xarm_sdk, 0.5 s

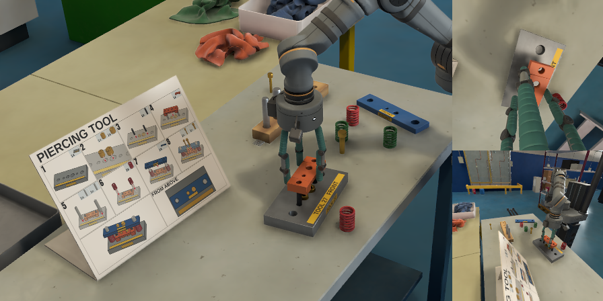R 436 331 88, 1 -3 -100, -36 -93 2, 68. Base. Camera -315 1513 1081, 53 -65 -55, -80 -59 -8
arm.set_servo_cartesian([436.2, 331.3, 88.3, 178.6, -1.0, -21.2])
arm.set_gripper_position(451)
base.move(0.0, 0.0, 0.0)

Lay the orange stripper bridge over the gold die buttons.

arm.set_servo_cartesian([435.9, 330.8, 57.1, 178.5, -0.5, -21.7])
arm.set_gripper_position(353)
base.move(0.0, -0.1, 0.0)
